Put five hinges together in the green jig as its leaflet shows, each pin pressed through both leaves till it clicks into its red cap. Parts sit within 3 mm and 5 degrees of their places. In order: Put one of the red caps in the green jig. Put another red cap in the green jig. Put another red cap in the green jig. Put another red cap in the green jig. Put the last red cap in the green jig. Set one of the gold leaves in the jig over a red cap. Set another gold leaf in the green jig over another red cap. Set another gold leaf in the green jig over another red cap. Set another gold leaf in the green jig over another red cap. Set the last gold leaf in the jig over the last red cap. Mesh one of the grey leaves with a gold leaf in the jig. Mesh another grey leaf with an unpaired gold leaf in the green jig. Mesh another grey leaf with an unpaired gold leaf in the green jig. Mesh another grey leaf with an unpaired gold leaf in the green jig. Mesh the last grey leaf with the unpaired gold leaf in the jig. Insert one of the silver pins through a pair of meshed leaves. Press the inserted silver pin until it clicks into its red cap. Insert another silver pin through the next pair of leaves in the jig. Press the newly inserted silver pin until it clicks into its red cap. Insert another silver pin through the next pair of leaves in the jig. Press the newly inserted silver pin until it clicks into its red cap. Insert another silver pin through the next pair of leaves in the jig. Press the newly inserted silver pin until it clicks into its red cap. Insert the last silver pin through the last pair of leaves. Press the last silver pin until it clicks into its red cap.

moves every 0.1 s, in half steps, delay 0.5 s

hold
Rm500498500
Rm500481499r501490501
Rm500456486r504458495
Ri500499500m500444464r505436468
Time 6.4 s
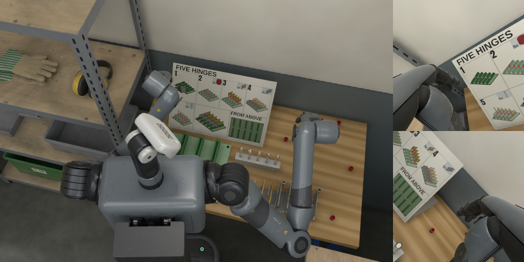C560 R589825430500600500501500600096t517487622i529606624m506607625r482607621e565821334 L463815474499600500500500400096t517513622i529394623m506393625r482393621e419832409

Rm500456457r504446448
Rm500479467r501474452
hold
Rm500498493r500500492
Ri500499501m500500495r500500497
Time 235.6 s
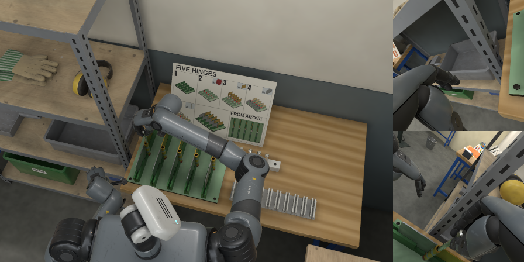C560 R441837442496600498404496527000t516540623i524557625m506551624r486543556e536797383 L399872405499600499546500411096t517513622i529394623m506393625r482393621e377836301

hold
hold
hold
R500510500
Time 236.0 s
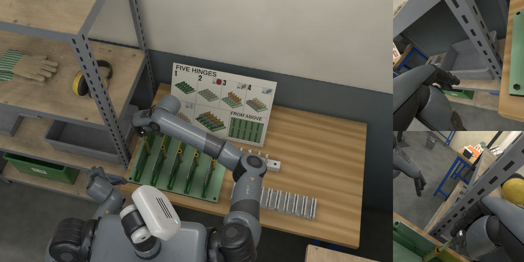C560 R440840443496600498404496527000t516540623i524557625m506551624r486543556e534798383 L399872405499600499546500411096t517513622i529394623m506393625r482393621e377836301

R500522500
R500534500
R500540500
R501544498
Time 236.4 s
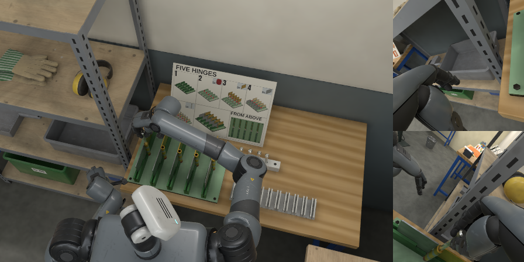C560 R440841443496600498404496527000t516540623i524557625m506551624r486543556e534799383 L399872405499600499546500411096t517513622i529394623m506393625r482393621e377836301

R501540498
R502536501
R500528500
R500514500
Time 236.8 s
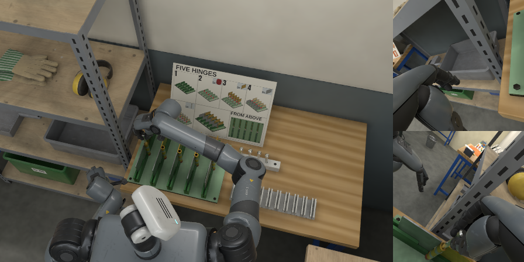C560 R440847443496600498404496527000t516540623i524557625m506551624r486543556e534801382 L399872405499600499546500411096t517513622i529394623m506393625r482393621e377836301

R501504498
hold
hold
Rt501505499i500494498
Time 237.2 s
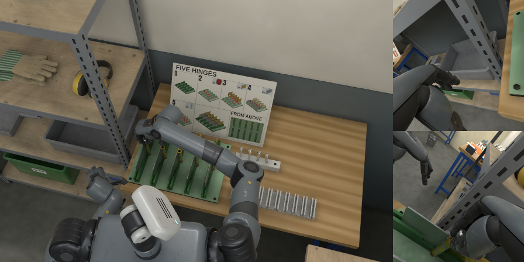C560 R440855443496600498404496527000t516540623i524557625m506551624r486543556e532804381 L399872405499600499546500411096t517513622i529394623m506393625r482393621e377836301

Rt500502499i500498499
Rt500499500i500501500
Rt500499500i500501500m500502500
Rt500498500i500501500m500503500
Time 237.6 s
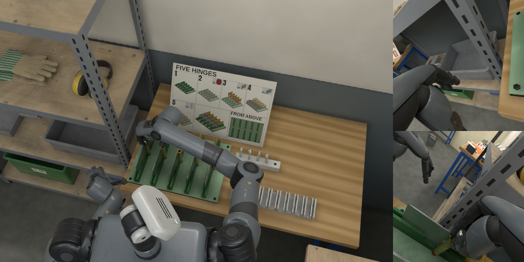C560 R440857443496600498404496527000t516540623i524557625m506551624r486543556e532805380 L399872405499600499546500411096t517513622i529394623m506393625r482393621e377836301

Rt500497500i500502500m500504500
Rt500494500i500505499m500509500r500499502
Rt500491500i501508499m500514501r500499505
Rm500515500r500497506
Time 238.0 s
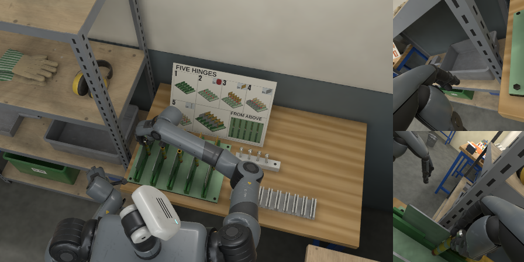C560 R440857443496600498404496527000t516539623i524558625m506551624r486543556e532805380 L399872405499600499546500411096t517513622i529394623m506393625r482393621e377836301

Ri500503500m500512501r500498506
Rm500503500r500499505
Ri500498500m500497500r500500504
Ri500499500m500495500
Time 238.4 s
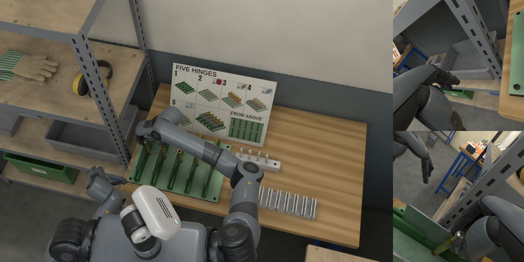C560 R440857443496600498404496527008t516535623i525562625m506557624r487542557e532805380 L399872405499600499546500411096t517513622i529394623m506393625r482393621e377836301

hold
hold
R498494499501500498500e500488506
R496486500501500496500
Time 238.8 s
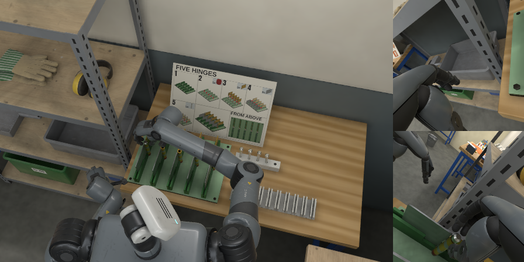C560 R440857443496600498404496527023t516529623i525567625m506570624r487540565e532805380 L399872405499600499546500411096t517513622i529394623m506393625r482393621e377836301

R496482500501500496500
R496486499501500496500
R498492499501500496500
hold
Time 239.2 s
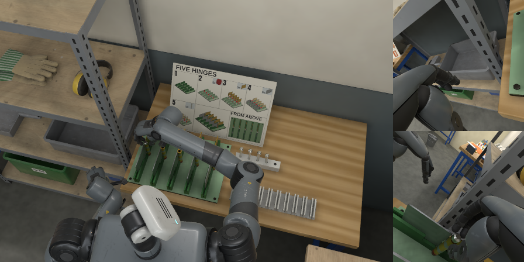C560 R440857443496600498404496527021t516529623i525566625m506566624r487540566e532805380 L399872405499600499546500411096t517513622i529394623m506393625r482393621e377836301

hold
Rt501501500i500497500m500498500
Rt501503500i500495500m500496500
Ri500495500m500496500
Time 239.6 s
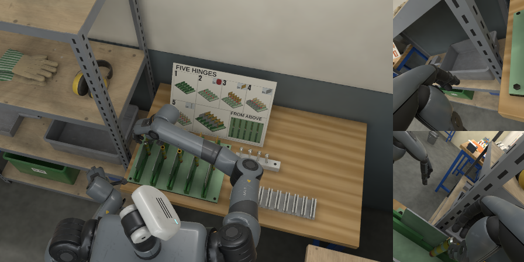C560 R439853443499600499404499527020t516529623i525566625m506565624r487540566e532802382 L399872405499600499546500411096t517513622i529394623m506393625r482393621e377836301

Rt500503500i499495500m500495500
Rt500503500i499495500m500495500
Ri499495500m500495500
Rt500503500i499494499m500495500
Rt500503500i499494499m500495500
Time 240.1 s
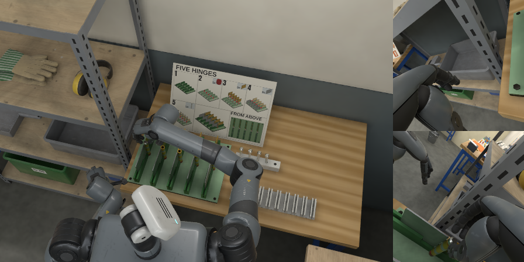C560 R439853443499600499404499527016t517530623i525563625m506563624r487540566e532802382 L399872405499600499546500411096t517513622i529394623m506393625r482393621e377836301

Rt500503500i500495500m500495500
Rt500503500m500496500
Rt500503500
R500506500t500503501
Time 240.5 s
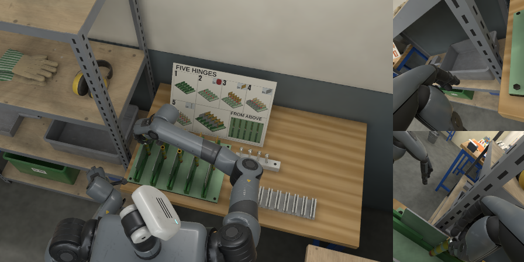C560 R439853443499600499404499527007t517533623i524557625m506557624r487540566e532802382 L399872405499600499546500411096t517513622i529394623m506393625r482393621e377836301

R500512500t500504501
R500516500t500504500
R500520500t500503499i500498499m500500501
R501524498t501509497i500496498m500499500r500500499
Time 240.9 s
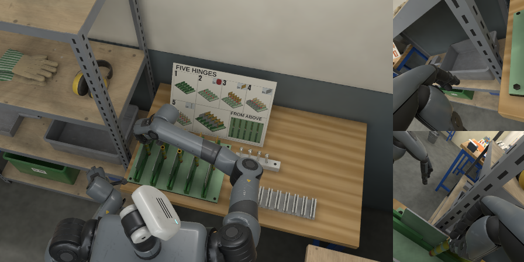C560 R439853443499600499404499527000t517536623i524552625m506552625r487540566e532802382 L399872405499600499546500411096t517513622i529394623m506393625r482393621e377836301

R503528499t502517494i499492497m500496499r500500497
Rt501516494i499488496m500496499
R504524500t501510496i499491497m500499500r500500497
Rt500506498i499493498m500500501r500500497
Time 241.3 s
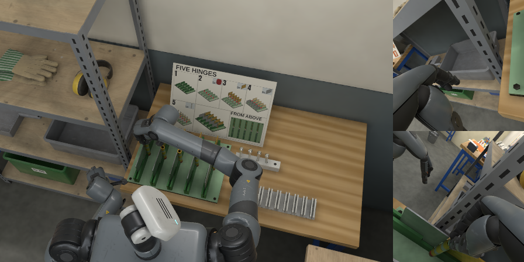C560 R439854443499600500404499527000t517539624i524552625m506548623r487540566e531803382 L399872405499600499546500411096t517513622i529394623m506393625r482393621e377836301

Rm500501501r500501498
R504522501
R504514501
R503506499
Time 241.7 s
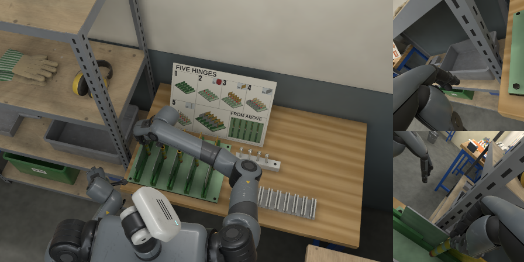C560 R438855443498600501404498527000t517541623i524553625m506546622r487540564e531803381 L399871405499600500546500411096t517513622i529394623m506393625r482393621e377836301

R502498501
R502492501t501505499i500496499
Rt500502500i500499500m500501500
R501496498t500497500i501506500m500505500r500499503
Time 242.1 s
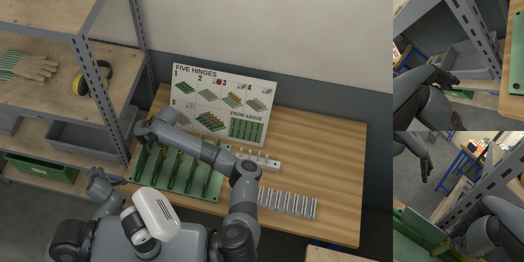C560 R438855443499600500404499527000t517539624i524551625m506545622r487541561e531803381 L399872405499600499546500411096t517513622i529394623m506393625r482393621e377836301

Rt500492500i501511501m500512501r500499504
Rt500488500i501513500m500516502
Rt500491500i501511500m500513502r500500503
hold
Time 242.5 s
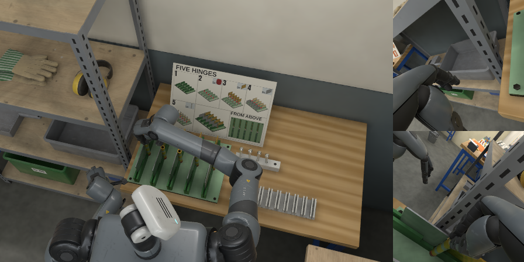C560 R439854443499600499404499527000t517539624i524550625m506547623r487541561e531803382 L399872405499600499546500411096t517513622i529394623m506393625r482393621e377836301

Rm500503500
hold
hold
hold
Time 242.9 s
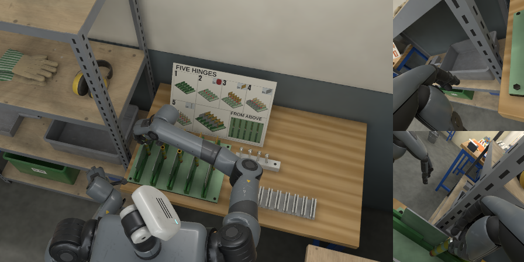C560 R439854443499600499404499527013t517531624i525561625m506560624r487540565e532803382 L399872405499600499546500411096t517513622i529394623m506393625r482393621e377836301

R500506500
R500512500
R500514500
R498512499
R499508497
hold
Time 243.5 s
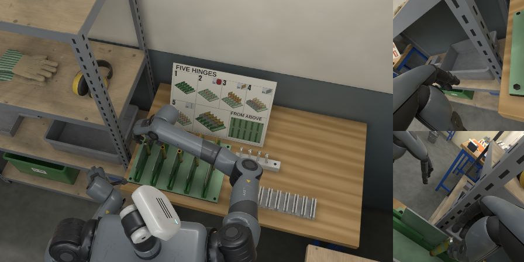C560 R439854443499600499404499527020t517528624i525565625m506565624r487540567e532802382 L399872405499600499546500411096t517513622i529394623m506393625r482393621e377836301

hold
Rt500504500i500496500m500497500
Rt500506500i499494500m500495500
Rt500506500i499493500
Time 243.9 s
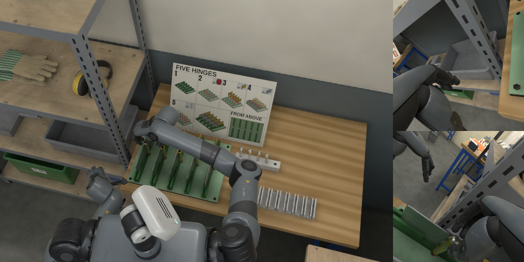C560 R439857443499600499404499527020t517528624i525565625m506565624r487540567e531803381 L399872405499600499546500411096t517513622i529394623m506393625r482393621e377836301

Rt500506500i499493500m500495500
Rt500501500i499493500m500499500
Rt500503499i500497499
Rt501507497i500497498m500498498r500500499
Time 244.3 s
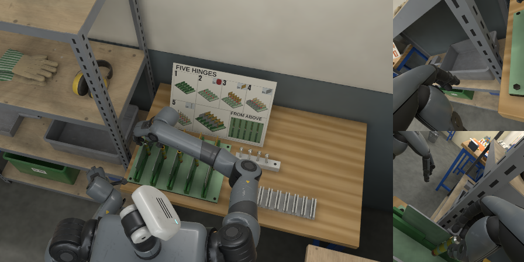C560 R439857443499600499404499527017t517530624i525564625m506564625r487540567e531804381 L399872405499600499546500411096t517513622i529394623m506393625r482393621e377836301

Rt501508497r500500497
Rt501508498m500495498
R500494500t500506499r500500497
R500490500r500500497
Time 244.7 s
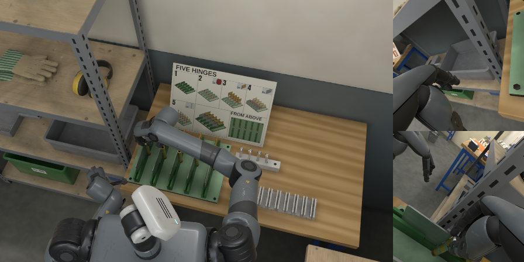C560 R439857443499600499404499527010t517533624i524557626m506560625r487540567e531804381 L399872405499600499546500411096t517513622i529394623m506393625r482393621e377836301

R500488500r500500497
R502492501i500498500m500497499r500500497
Rr500501498
R500498500t500502499i500498500r500501498
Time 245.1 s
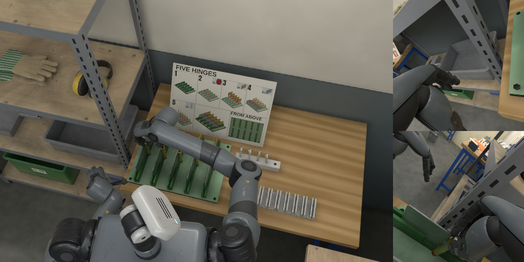C560 R439857443499600499404499527007t517535623i524557624m506561624r487540564e531804381 L399872405499600499546500411096t517513622i529394623m506393625r482393621e377836301

Rt500502499m500499500
Rt500502499i500498499r500501499
R500498500r500501499
R500490500t500498500i500502500m500502500r500500501
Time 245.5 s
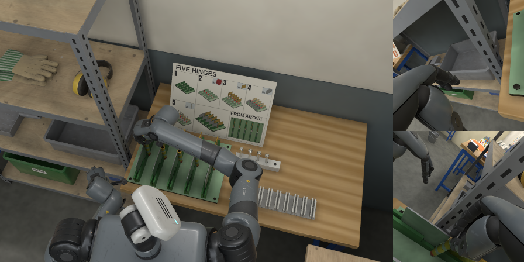C560 R439855443499600499404499527000t517540623i524555624m506557623r487540560e531803381 L399872405499600499546500411096t517513622i529394623m506393625r482393621e377836301

R500480500t500492501i501508501m500506501r500499505
R504468500t500488502i501511501m500509501r500498507
R514462497t500489502i501510501m500508501r500499507
R538474495t500493501
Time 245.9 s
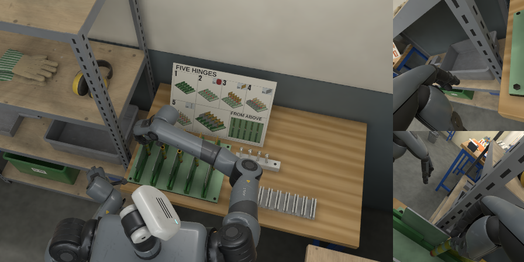C560 R439855443499600499404499527000t517541622i524554624m506556623r487542559e531803381 L399872405499600499546500411096t517513622i529394623m506393625r482393621e377836301

R565490492
R588500488
R599500488e577498467
R603500488e577492465
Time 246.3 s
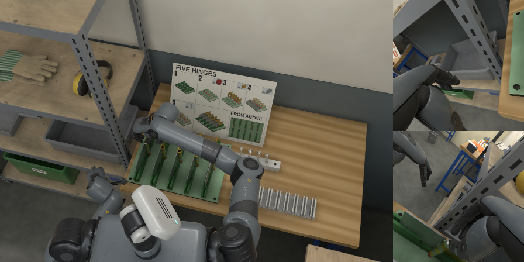C560 R439849443499600499404499527013t517533623i525562625m506562624r487540564e532801382 L399872405499600499546500411096t517513622i529394623m506393625r482393621e377836301

R603500488
R603500488
R602500489
R603502488
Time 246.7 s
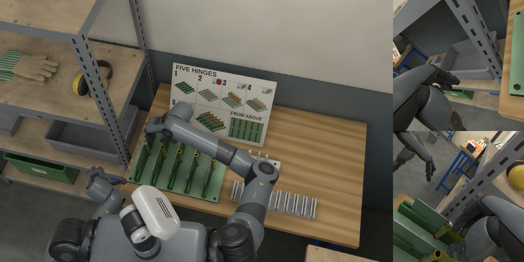C560 R455847441499600500404499527021t517528624i525566625m506566624r487540567e544801378 L399872405499600499546500411096t517513622i529394623m506393625r482393621e377836301

R601502487
R603502488
R600504489
R600504489
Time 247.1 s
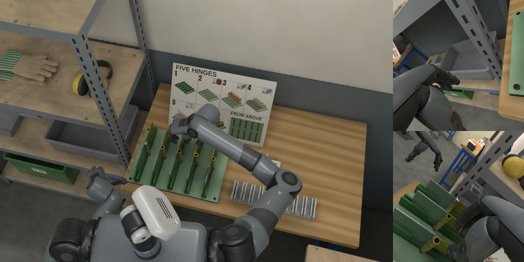C560 R477847438499600500404499527021t517528624i525566625m506566624r487540567e560800369 L399872405499600499546500411096t517513622i529394623m506393625r482393621e377836301

R602506489e535478458
R603506488e532474461
R601508487
R600508489
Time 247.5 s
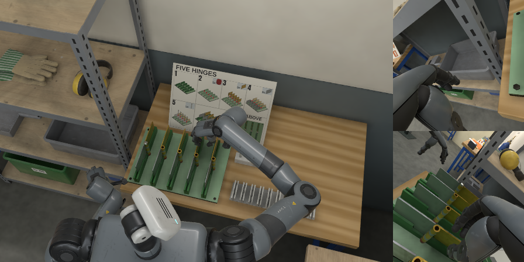C560 R500847436499600500404499527021t517528624i525566625m506566624r487540567e572798359 L399872405499600499546500411096t517513622i529394623m506393625r482393621e377836301

R600508489
R600508489
R600508489
R593506490
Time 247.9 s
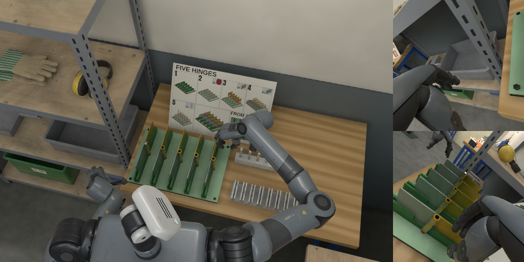C560 R523849433499600500404499527021t517528624i525566625m506566624r487540567e580793349 L399872405499600499546500411096t517513622i529394623m506393625r482393621e377836301

R581506490500500500500
R559504492
R536502494
R516502497
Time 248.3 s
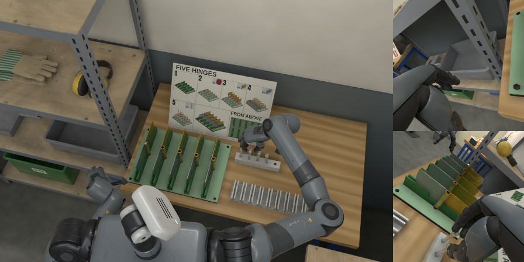C560 R545851431499600500404499527021t517528624i525566625m506566624r487540567e584791342 L399872405499600499546500411096t517513622i529394623m506393625r482393621e377836301

hold
R499500502
hold
R498502499
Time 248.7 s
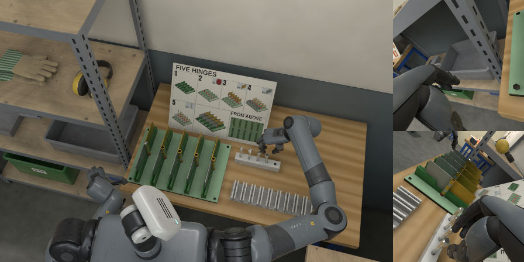C560 R560852429499600500404499527021t517528624i525566625m506566624r487540567e585790339 L399872405499600499546500411096t517513622i529394623m506393625r482393621e377836301

R493508495
R490518492e501498496
R490530492
R493536495
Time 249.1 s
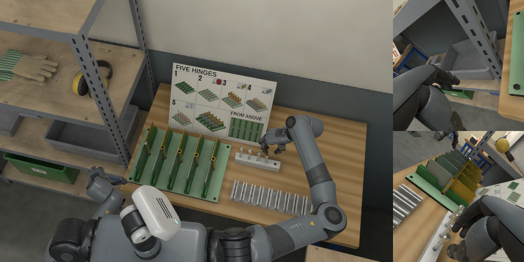C560 R562852429499600500404499527021t517528624i525566625m506566624r487540567e585790339 L399872405499600499546500411096t517513622i529394623m506393625r482393621e377836301

R501534496
R510528497
R507524498
R503518499
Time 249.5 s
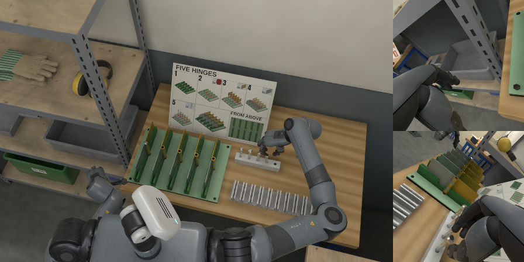C560 R561854428499600500404499527021t517528624i525566625m506566624r487540567e585790338 L399872405499600499546500411096t517513622i529394623m506393625r482393621e377836301

R502510501
hold
hold
R498500499t500503500i500496500m500498501
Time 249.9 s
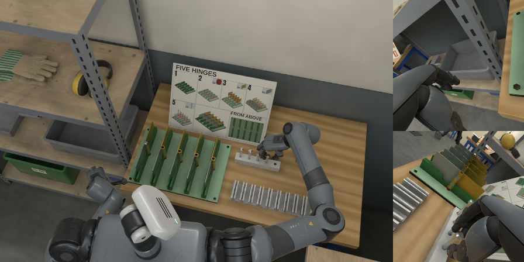C560 R561861427499600500404499527021t517528624i525566625m506566624r487540567e585793338 L399872405499600499546500411096t517513622i529394623m506393625r482393621e377836301

Rt500506500i499494500m500496500
Ri499494500m500495500
Rt500505500i499493500m500494500
Rt500504500i499493500m500495500
Rt500504500i499493499m500495500
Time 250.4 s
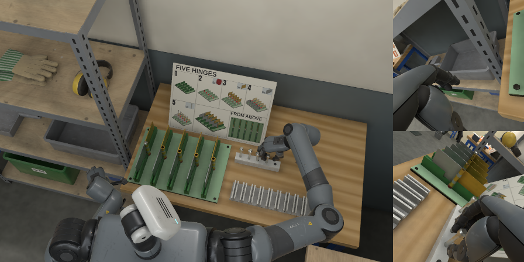C560 R562864427499600500404499527021t517528624i525566625m506565624r487540567e584794339 L399872405499600499546500411096t517513622i529394623m506393625r482393621e377836301

Rt500505500i499494499m500494500
Rt500505500i500498499m500499500
Rt500502499i500498499m500499499
Rt500506498i500496499m500497498r500500498
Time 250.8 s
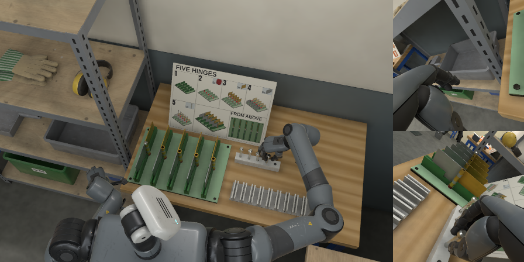C560 R562864427499600500404499527010t517534624i525559625m506560625r487540567e584794338 L399872405499600499546500411096t517513622i529394623m506393625r482393621e377836301

Rt501508497i500494498m500495497r500500497
hold
Rt501508497m500494497r500500497
Rm500494498r500500497
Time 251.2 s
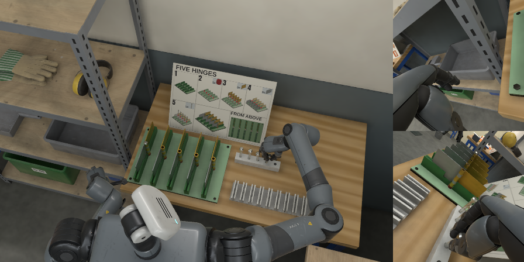C560 R562864427499600500404499527002t517537624i524554625m506556626r487540567e584794339 L399872405499600499546500411096t517513622i529394623m506393625r482393621e377836301

hold
R500498500r500500497
R500488500
R501476498
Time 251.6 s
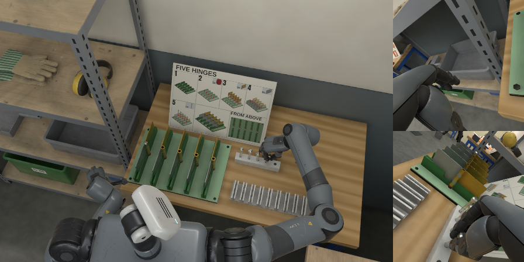C560 R562864427499600500404499527000t517538623i524553625m506557625r487540565e584794339 L399872405499600499546500411096t517513622i529394623m506393625r482393621e377836301

R497458497r500501497
R491444495
R470442484
R446446473
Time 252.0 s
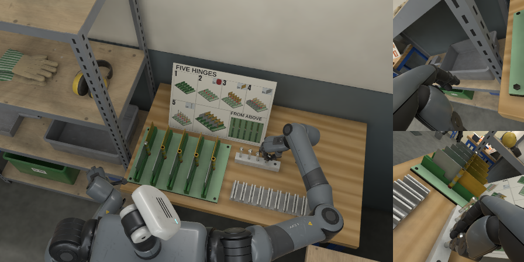C560 R562864427499600500404499527000t517538623i524552624m506556625r487540561e584794339 L399872405499600499546500411096t517513622i529394623m506393625r482393621e377836301

R430450465r500501499e514462473
R422448464e512458479
R418450467
R414454472
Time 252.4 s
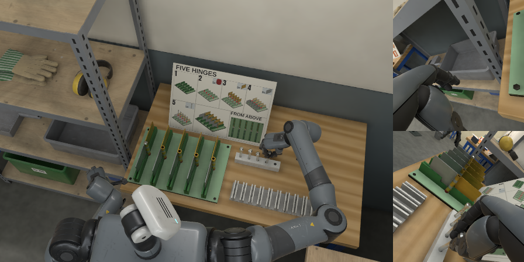C560 R561856427499600500404499527000t517538623i524552624m506556625r487541558e586790337 L399872405499600499546500411096t517513622i529394623m506393625r482393621e377836301

R410458483
R406464494
R403474508
R404482522
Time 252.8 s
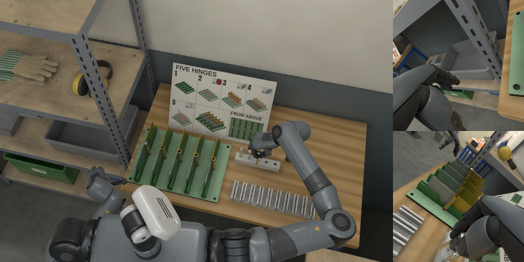C560 R547844420500600500404500527000t517539623i524552624m506556625r487542557e589782331 L399872405499600499546500411096t517513622i529394623m506393625r482393621e377836301

R403490532
R406496539
R407500542e456526577
R407502542
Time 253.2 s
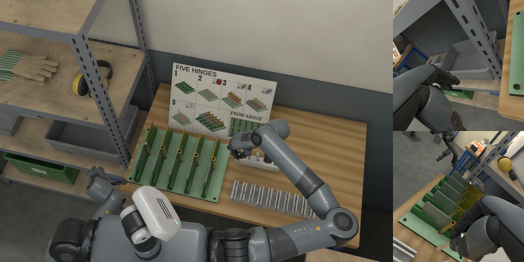C560 R527835416499600500404499527000t517538623i524552624m506556625r486542557e589780332 L399872405499600499546500411096t517513622i529394623m506393625r482393621e377836301

R408504540
R406508539
R408508540
R408510540
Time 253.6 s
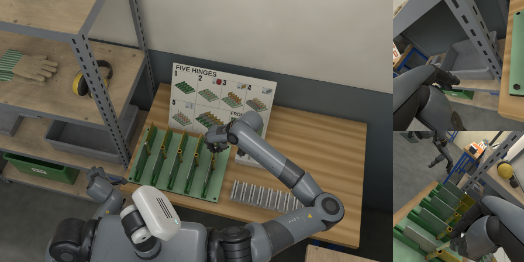C560 R506832422499600499404499527000t517539623i524552624m506556625r486542557e583788347 L399872405499600499546500411096t517513622i529394623m506393625r482393621e377836301

R414510536500500500500
R424510531
R447508523
R469504514
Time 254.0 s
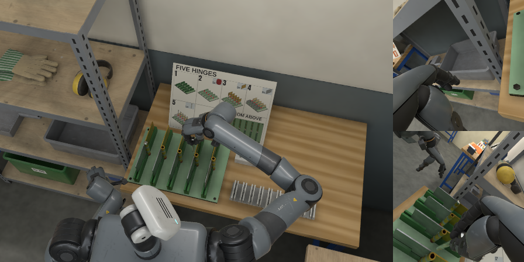C560 R485833431499600499404499527000t517539623i524552624m506556625r486542557e571793363 L399872405499600499546500411096t517513622i529394623m506393625r482393621e377836301

R489502507
R498500499502500501500
R503500499i500497500m500494497r500501500
R502500501
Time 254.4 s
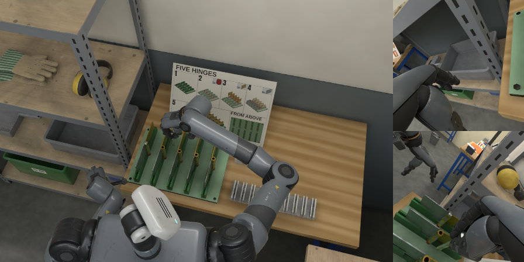C560 R466835439500600498404500526000t517539623i524552624m506556625r486542557e555795375 L399872405499600499546500411096t517513622i529394623m506393625r482393621e377836301

R498502499
R489502494504500500500
R482504487506500500500e503498499
R479506483508500501500
